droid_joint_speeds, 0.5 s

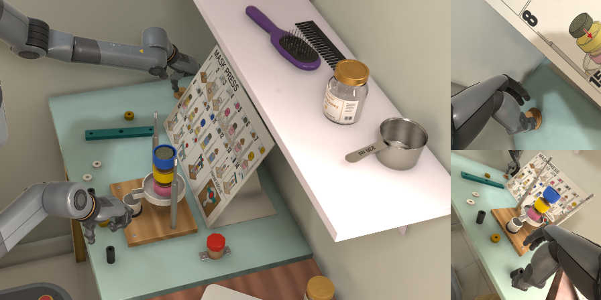R joints -29 45 -43 131 -9 -46 33, 308 -139 81, 0 0 -100, 91 42 0, 69, tips 16 4 124, 27 89 125, 6 89 125, -13 40 67. L joints 24 27 -19 58 14 -42 14, 660 390 39, -1 20 -98, -100 0 1, 37, tips 17 -20 123, 26 -73 124, 6 -74 125, -13 -40 66. Torso joints 762. Base. Camera 139 -1202 1350, 29 67 -68, 94 -32 8

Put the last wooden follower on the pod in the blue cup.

[0.00, 0.00, 0.00, 0.00, 0.00, 0.00, 0.00, 0.28, 0.000, 0.000, 0.000, 0.000, 0.000, 0.000, 0.000, 0.000, 0.000, 0.000, 0.000, 0.000, 0.04, 0.11, 0.05, -0.01, 0.60, -0.01, -0.26, 0.61, 0.000, 0.000, 0.000, 0.000, 0.000, 0.000, 0.000, 0.000, 0.000, 0.000, 0.000, 0.000, 0.000, 0.000, 0.000, 0.000]
